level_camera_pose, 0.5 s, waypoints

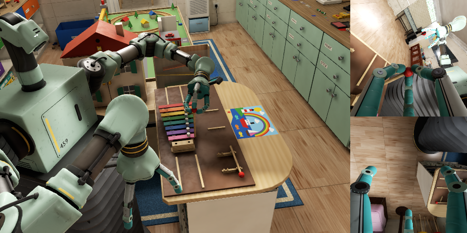R -116 565 465, 0 100 0, 35 0 93, 142, tips 0 -82 147, 71 41 147, -71 41 147. L 25 626 900, -22 21 -95, -1 -98 -21, 15, tips 0 15 145, 14 -8 146, -14 -8 146. Base. Camera 863, -4 59 81, 100 7 0
R471641366500600500535500593142t500500500i500500500m500500500 L506656475478521405499402479015t500500500i500500500m500500500 B500500500

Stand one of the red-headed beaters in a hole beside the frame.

L500661485475500403500400500001t500486493i481511489m519509489
